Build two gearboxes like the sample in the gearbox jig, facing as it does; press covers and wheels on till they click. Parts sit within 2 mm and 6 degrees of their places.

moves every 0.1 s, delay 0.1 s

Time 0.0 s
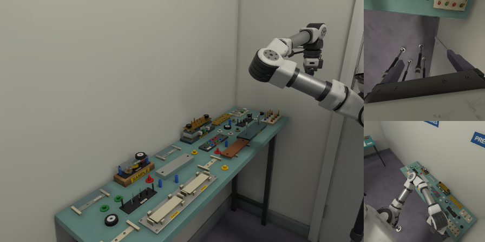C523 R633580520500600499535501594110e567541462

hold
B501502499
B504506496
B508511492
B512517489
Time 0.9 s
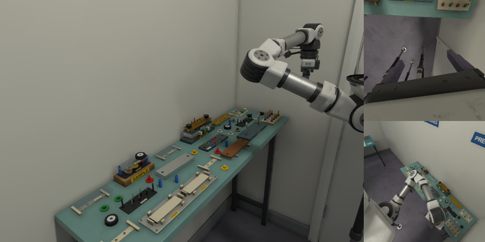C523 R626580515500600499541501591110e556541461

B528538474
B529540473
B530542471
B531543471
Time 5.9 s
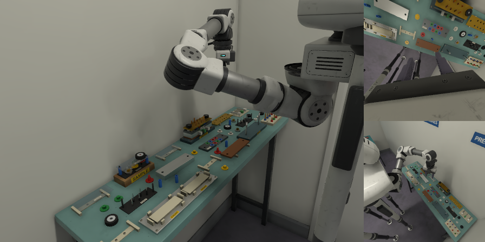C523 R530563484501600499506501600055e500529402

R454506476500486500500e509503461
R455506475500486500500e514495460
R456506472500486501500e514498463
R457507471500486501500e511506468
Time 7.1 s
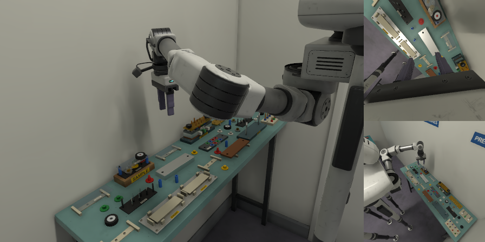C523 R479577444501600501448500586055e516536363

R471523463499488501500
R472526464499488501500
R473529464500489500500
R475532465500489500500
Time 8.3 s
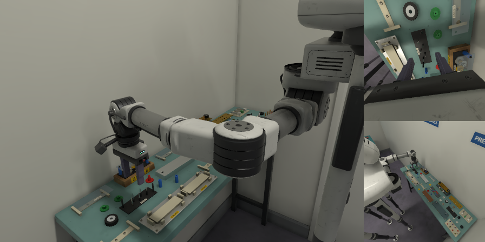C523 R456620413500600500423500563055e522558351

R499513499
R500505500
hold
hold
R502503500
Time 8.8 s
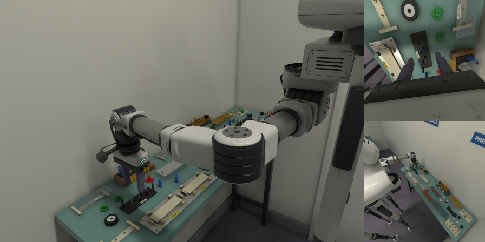C523 R456624413500600500422500563055e522560351

R504508500
R505516500
R505521500500500499500
R503522500
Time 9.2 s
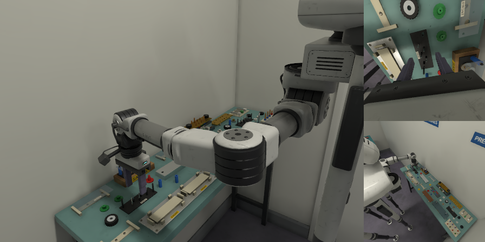C523 R458628413500600500422500563055e523563351

R501520500
R500516500
R501512500
R500506500
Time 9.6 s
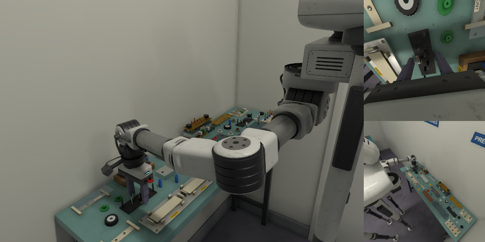C523 R458636413501600500423501563055e523566351

hold
hold
R500500500500500500460
R500500500500500500460
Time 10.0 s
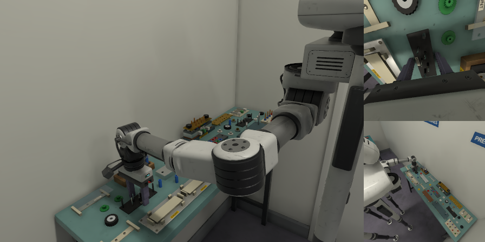C523 R458637413501600500423501563055e523566351

R500500500500500500460
R500500500500500500460
R500500500500500500490
R500500500500500500490
R500500500500500500490
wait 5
R500493500
R502486499
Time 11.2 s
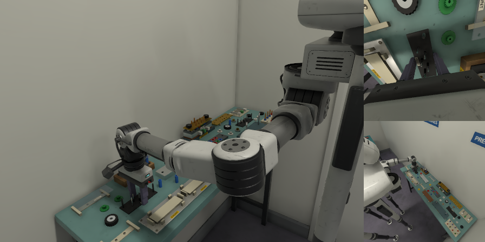C523 R458637413501600500423501563045e523566351

R509478494
R518474488
R529477481
R538485476
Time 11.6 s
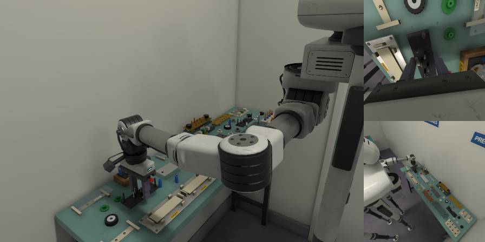C523 R463628410500600500422500563045e529560345

R539494475500500500500e540498474
R535499478
R524505485
R513508491
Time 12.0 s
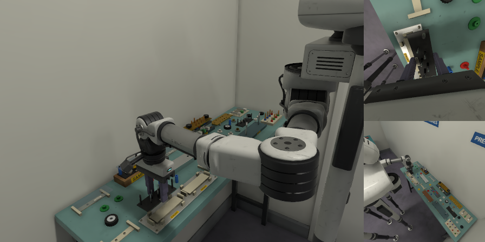C523 R478625400500600500422500563045e544560337

R505506497
R501502499
R500500500
hold
R500501500
R502505500
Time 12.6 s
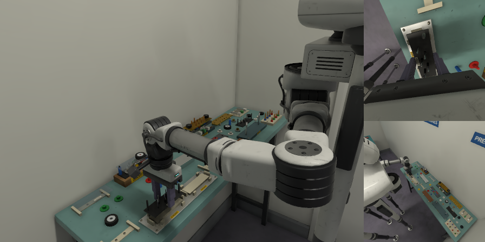C523 R481627399500600500422500563045e545561336

R505510501501500501500
R504510501
R502508500
R500506500
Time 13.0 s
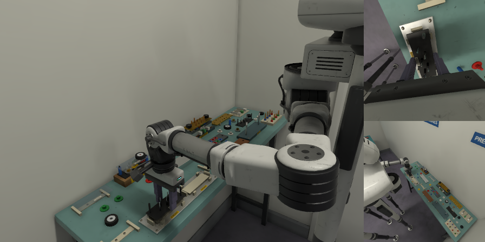C523 R482631399499600501422499563045e547563335

R500505500
R500504500
R500504500
hold
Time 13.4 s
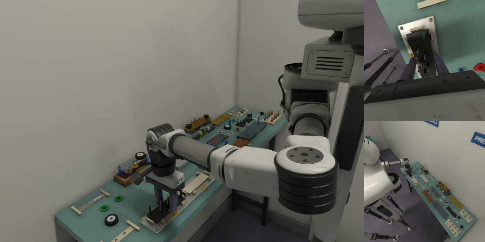C523 R482633399499600501422499563045e547563335

hold
R500501500500500500510
R500501500500500500509
hold
hold
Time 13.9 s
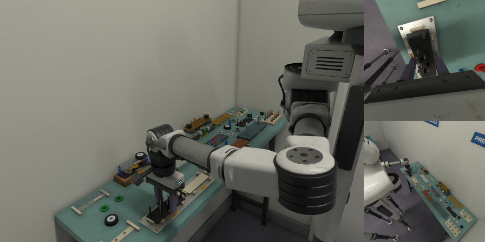C523 R482633399500600501422499563055e546563335

hold
hold
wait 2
R500494500
R500487500
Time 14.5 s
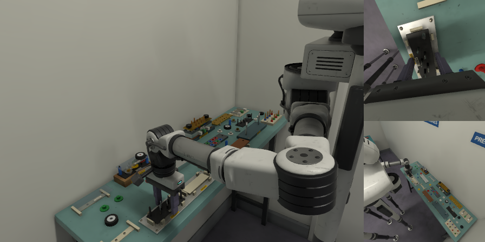C523 R482632399499600501422499563054e546563335

R500476500
R500469503
R503473516
R505482532500500500470
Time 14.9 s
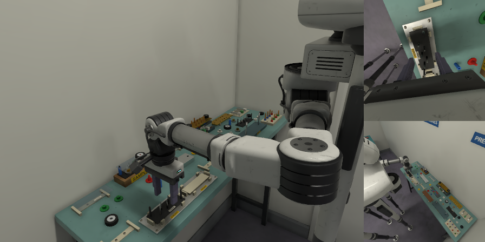C523 R482622401499600501422499563054e546557336

R506491544
R506497549e466500520
R507502550e465504522
R507505549e465504525
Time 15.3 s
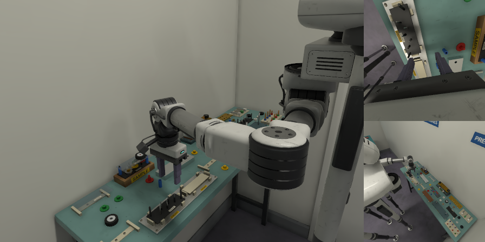C523 R485620421499600500422500563039e533557343

R506510543e469505524
R505515534500500499500e475508520
R503516520e485510512
R501514509
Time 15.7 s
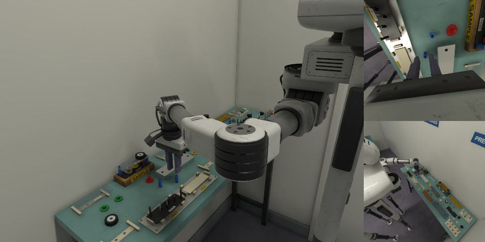C523 R487625435500600500422501563024e522559352

hold
R500503500
R500500500
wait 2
R502503499
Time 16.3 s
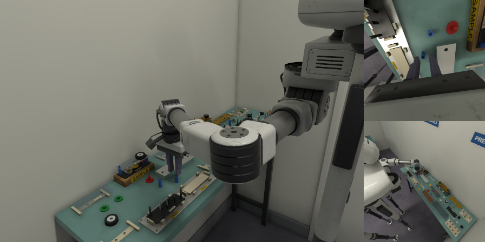C523 R487627436500600500422500563024e521560352

R504506499
R504510500
R502512500
R501512500
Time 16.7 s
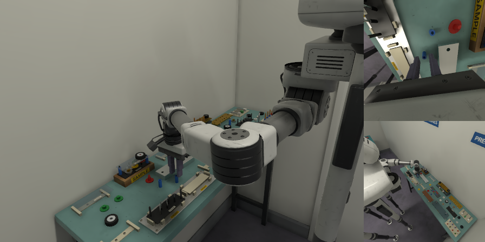C523 R489630435500600500422500563024e522562352

R500509500
R500505500
R500502500
hold
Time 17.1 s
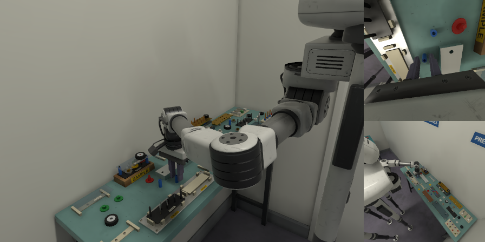C523 R489633435500600500422500563024e522563352

R500500500500500500476
hold
hold
hold
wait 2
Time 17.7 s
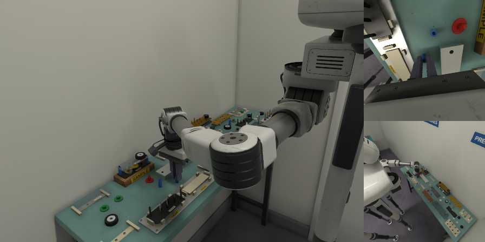C523 R489633435500600500422500563011e522563352

hold
hold
R500493500
R499484498
R497473492
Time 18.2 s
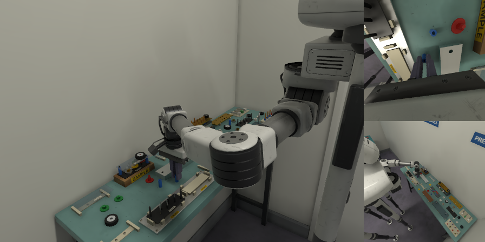C523 R488630435500600500422500563011e522562352

R495466485
R490465472
R485470461
R482478453e528494480
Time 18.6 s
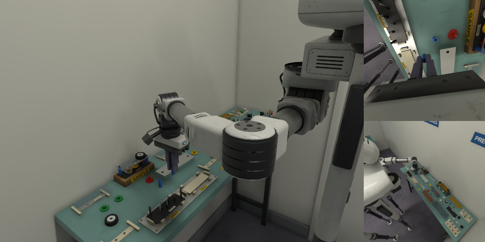C523 R484616424500600500422500563011e529554346

R481485450500500500500
R480491449
R480494449
R482498452
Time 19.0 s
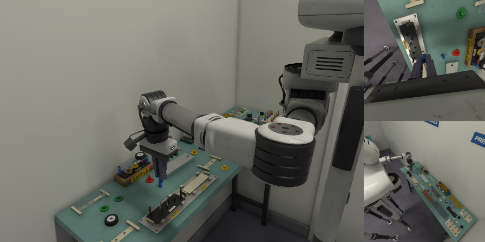C523 R476612403500600501422500563011e540554339

R484501458
R489505471
R493508483
R497506493
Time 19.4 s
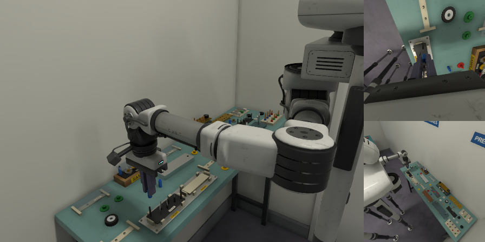C523 R471613390500600500422500563011e544555337

hold
hold
R500508501
R500514500
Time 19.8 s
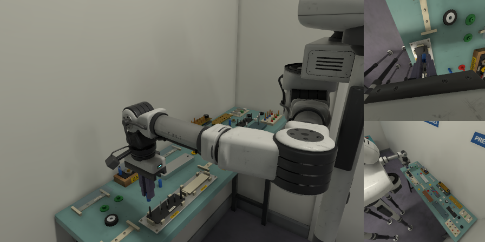C523 R471615390500600500422500563011e544556337

R500514500
R500509500
R500506500
R500505500
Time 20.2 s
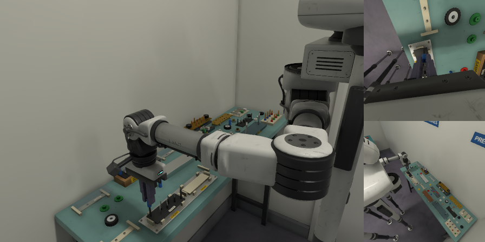C523 R471620390500600500422500563011e544558337

R500505500
R500504500
hold
hold
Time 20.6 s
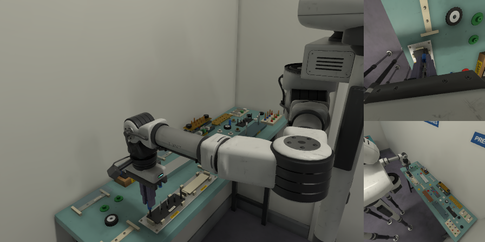C523 R471621390500600500422500563011e544559337

hold
R500504500
R500508500
R500512500
R500514500
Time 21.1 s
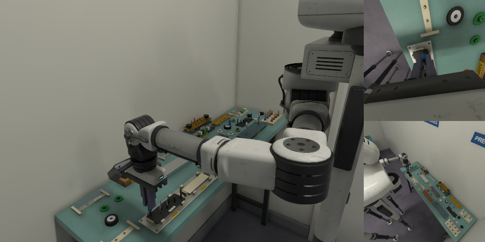C523 R471624390500600500422500563011e544560337

R500513500
R500510500500500500510
hold
R500502500
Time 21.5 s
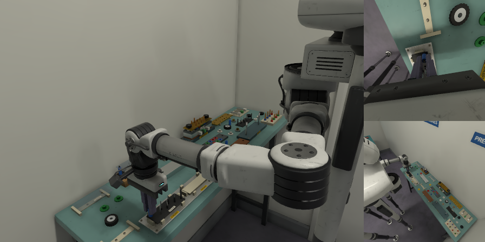C523 R471628390500600500422500563011e544562337

hold
hold
hold
hold
hold
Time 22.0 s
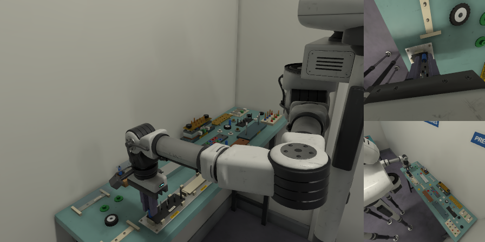C523 R471628390500600500422500563021e544562337

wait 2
R500494500
R500487501
R501477503
R501471508500500500503
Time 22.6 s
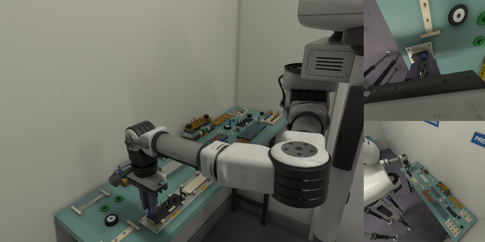C523 R471625390500600500422500563021e544559337

R501478524
R502489541e478496512
R503498551e472500516
R503501552e470501519
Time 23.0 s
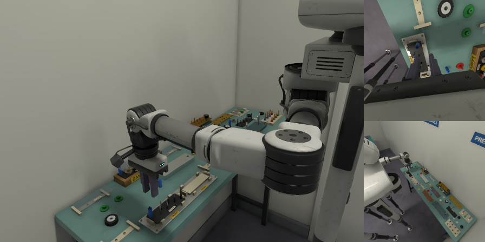C523 R472617402500600500422500563024e536556341

R503504551e470503520
R502508549
R502515542
R502520532
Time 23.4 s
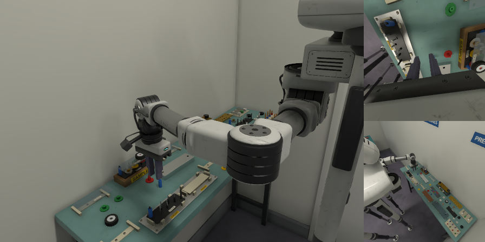C523 R473619423500600500422500563024e524558350

R501519519
R500515508
R500509502
hold
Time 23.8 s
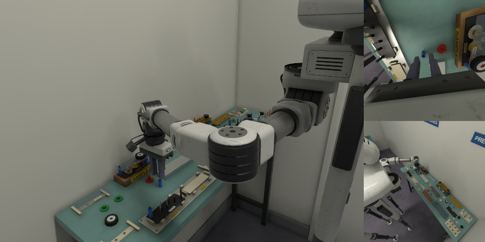C523 R473627430500600500422500563024e521561353

hold
hold
R502503499
R503506499
R502510499
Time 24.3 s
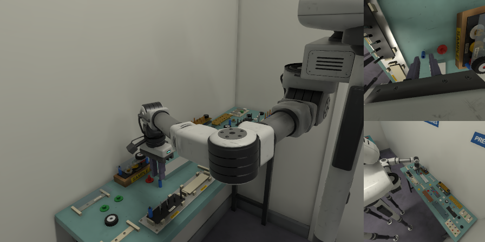C523 R474628430500600500422500563024e521562353

R501512500
R500512500
R500509500
R500505500
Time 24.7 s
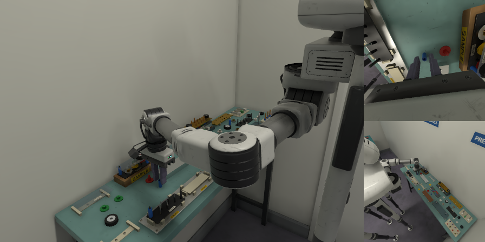C523 R474632430500600500422500563024e521564353

hold
hold
R500500500500500500476
hold
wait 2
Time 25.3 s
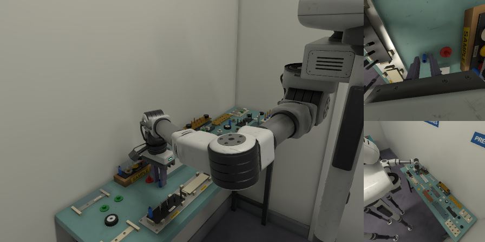C523 R474633430500600500422500563024e521564353

hold
hold
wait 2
R500494500
R500486499
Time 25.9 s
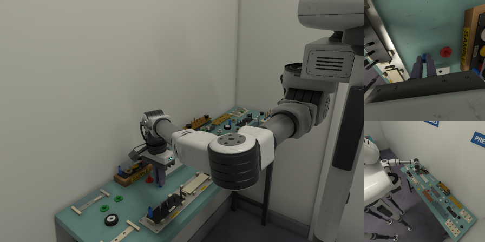C523 R474633430500600500422500563010e521564353

R502475497
R506468494
R513464486
R520466477e525486480
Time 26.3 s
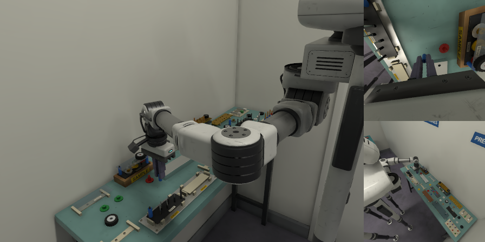C523 R476622428500600500422500563010e524557349

R525473469
R529483465
R529492466
R525498471
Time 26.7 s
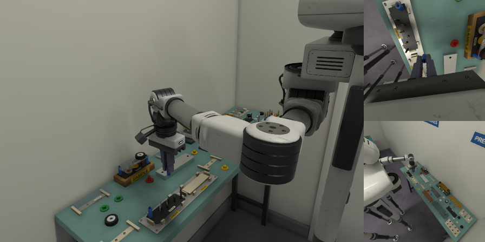C523 R487612415500600500422499563010e540554339

R516504480
R509508489
R504507496
hold
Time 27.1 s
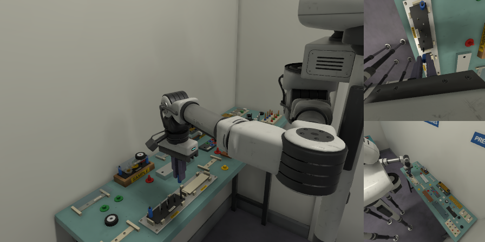C523 R493614407500600500422500563010e548555335

hold
hold
R499508500
R498514500
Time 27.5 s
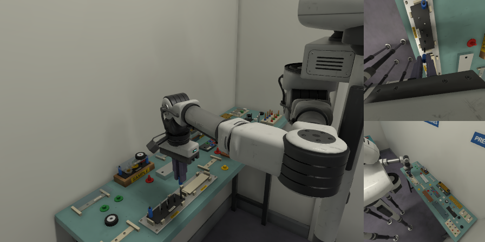C523 R493615407500600500422500563010e548556335

R499514501
R500509501
R500506500
R500505500
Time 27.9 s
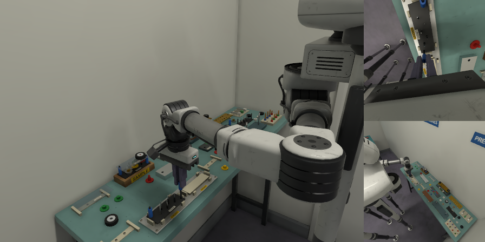C523 R493620408500600500422500563010e547558335

R500504500
R500504500
hold
hold
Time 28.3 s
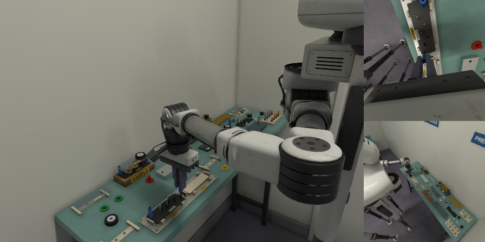C523 R493621408500600500422500563010e547558335

hold
R500503500
R500508500
R500512500
R500514500
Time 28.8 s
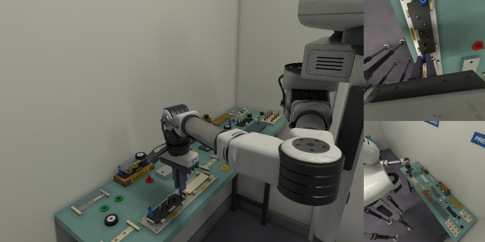C523 R493623408500600500422500563010e547560335

R500513500
R500510500500500500510
R500505500
hold
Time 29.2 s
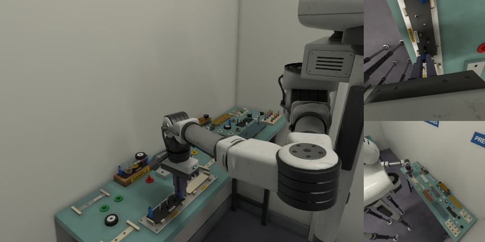C523 R493628408500600500422500563010e547562335

hold
hold
hold
R500494500
R500485500
